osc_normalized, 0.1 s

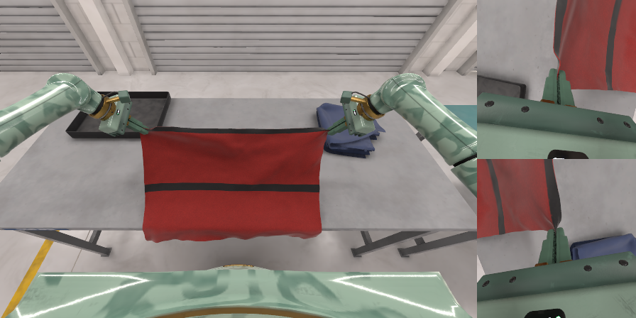R 550 -319 1034, 25 35 -90, 96 1 27, 3. L 554 322 1034, 24 -42 -87, -96 5 -29, 2. Base. Head 0 54. Camera 103 0 1493, 58 0 -81, 0 -100 0

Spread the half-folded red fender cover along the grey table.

[0.061, 0.004, -0.007, 0.001, -0.054, 0.002, 1.00, 0.056, 0.002, -0.007, -0.001, -0.047, 0.006, 0.99, 0.000, 0.000, 0.000, 0.000, 0.000]
